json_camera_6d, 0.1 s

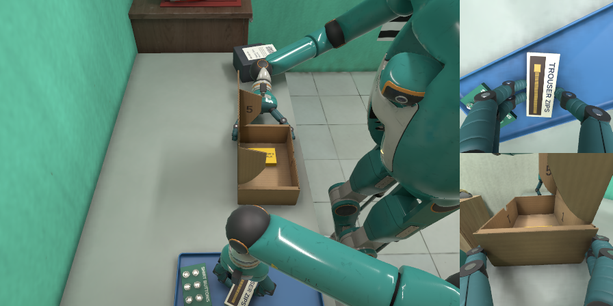R 95 -49 923, -2 90 -43, -100 -2 0, 126, tips 0 -81 142, 12 81 142, -12 81 143. L 24 268 667, -2 65 76, 90 35 -27, 42, tips 0 37 145, 12 -22 146, -12 -22 147. Base. Camera 1500, 0 -65 -76
{"right": {"position": [0.095, -0.049, 0.923], "rotation": [0.006, -0.432, -0.902, -1.000, -0.017, 0.001], "gripper": 0.126, "thumb": [0.000, -0.081, 0.142], "index": [0.012, 0.081, 0.142], "middle": [-0.012, 0.081, 0.143]}, "left": {"position": [0.024, 0.268, 0.667], "rotation": [0.442, -0.674, 0.592, 0.897, 0.348, -0.274], "gripper": 0.042, "thumb": [0.000, 0.037, 0.145], "index": [0.012, -0.022, 0.146], "middle": [-0.012, -0.022, 0.147]}, "base": [0.000, 0.000, 0.000]}

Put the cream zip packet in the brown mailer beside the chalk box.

{"right": {"position": [0.095, -0.049, 0.923], "rotation": [0.007, -0.432, -0.902, -1.000, -0.017, 0.000], "gripper": 0.126, "thumb": [0.000, -0.067, 0.147], "index": [0.012, 0.071, 0.147], "middle": [-0.012, 0.070, 0.147]}, "left": {"position": [0.025, 0.269, 0.669], "rotation": [0.442, -0.674, 0.592, 0.897, 0.348, -0.272], "gripper": 0.025, "thumb": [0.000, 0.023, 0.143], "index": [0.012, -0.014, 0.144], "middle": [-0.012, -0.013, 0.145]}, "base": [0.000, 0.000, 0.000]}
